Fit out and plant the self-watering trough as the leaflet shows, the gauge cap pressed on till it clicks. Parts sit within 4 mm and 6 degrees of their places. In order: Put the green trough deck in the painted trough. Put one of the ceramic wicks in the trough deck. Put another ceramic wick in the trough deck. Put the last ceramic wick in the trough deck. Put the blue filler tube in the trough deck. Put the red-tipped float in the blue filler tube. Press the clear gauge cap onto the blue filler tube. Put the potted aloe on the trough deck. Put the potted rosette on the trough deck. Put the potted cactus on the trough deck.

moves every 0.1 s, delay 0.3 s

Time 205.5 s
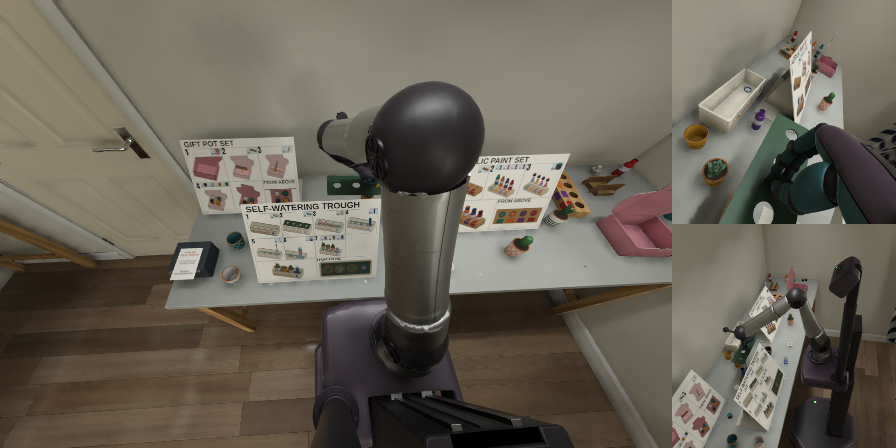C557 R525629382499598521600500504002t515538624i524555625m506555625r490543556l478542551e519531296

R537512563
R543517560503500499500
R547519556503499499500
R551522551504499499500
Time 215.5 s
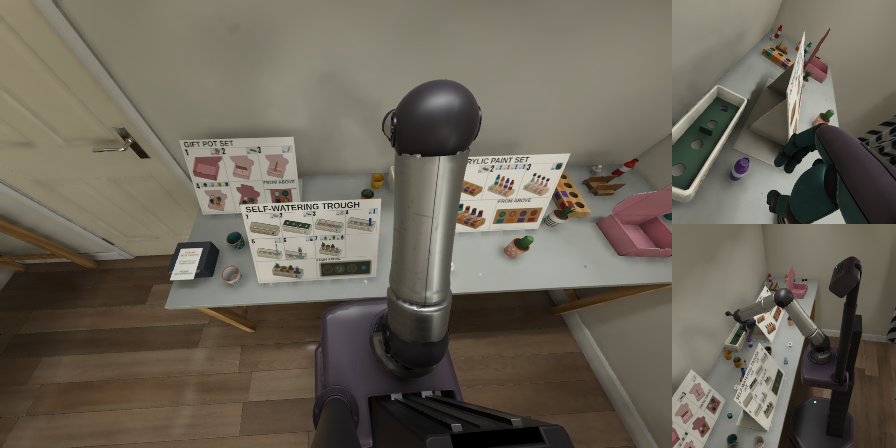C557 R568637394502599513600499491027t515526624i524568625m506569625r490540566l479539560e529539314

R522527430496505501500
R530530434496505501500
R535531437496506501500
R540533441496506501500
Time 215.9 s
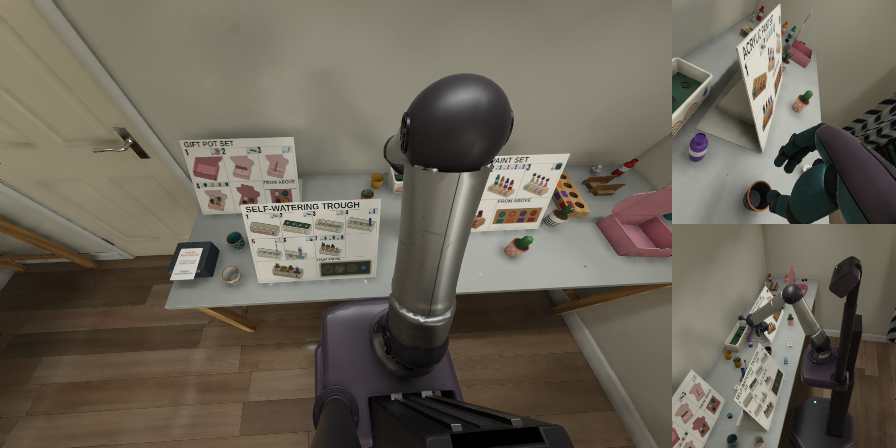C557 R569643371502600509599499485027t515526624i524568625m506569625r490540566l479539560e529533304

R543535444497506501500
R546537448497505501500
R548539452497505501500
R545540458497505501500
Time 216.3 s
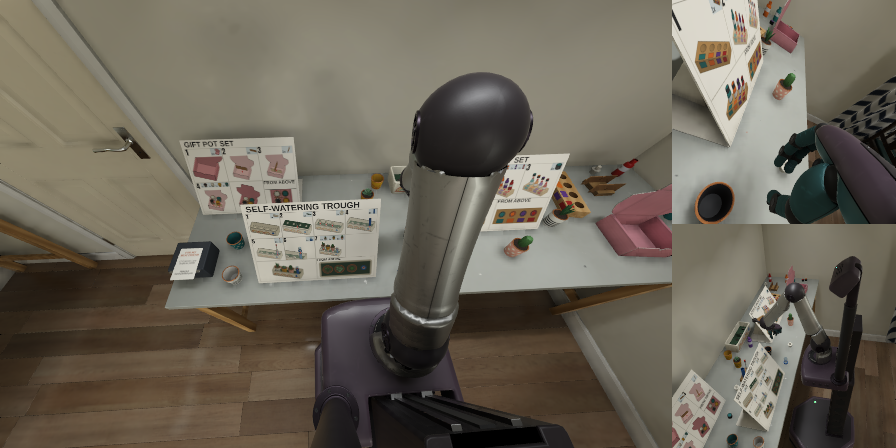C557 R580653352502600505598500480027t515526624i524568625m506569625r490540566l479539560e531532301

R540540464497505501500e516526541
R530537473e513527540
R521532482
R512522489499501500500
